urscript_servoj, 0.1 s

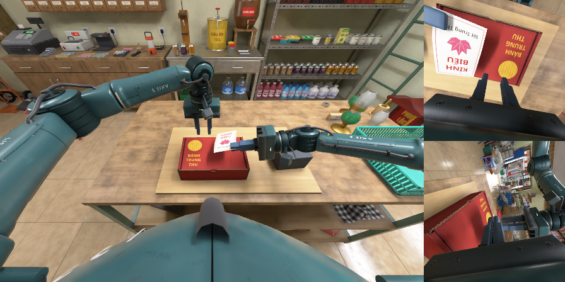R joints 79 59 -105 108 -6 32 -17, 423 -72 164, 8 97 -24, 3 24 97, 0. L joints 85 15 -82 80 -96 95 -115, 505 30 160, 1 -2 -100, -2 100 -2, 28. Torso joints 407. Base. Head 0 46. Camera 110 0 515, 69 0 -72, 0 -100 0
servoj([1.3874, 1.0244, -1.8326, 1.8918, -0.1056, 0.5566, -0.2907]) # right
rq_move(255) # right
servoj([1.4876, 0.2691, -1.4276, 1.3923, -1.6702, 1.6571, -2.0138]) # left
rq_move(189) # left
set_torso([0.407])
set_base([0.000, 0.000, 0.0000])
set_head([0.0018, 0.8037])

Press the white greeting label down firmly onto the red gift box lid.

servoj([1.2844, 0.9551, -1.7992, 1.7960, -0.0968, 0.6467, -0.3886]) # right
servoj([1.4776, 0.1567, -1.4452, 1.2984, -1.6883, 1.6343, -1.9949]) # left
set_base([0.000, 0.000, -0.0001])
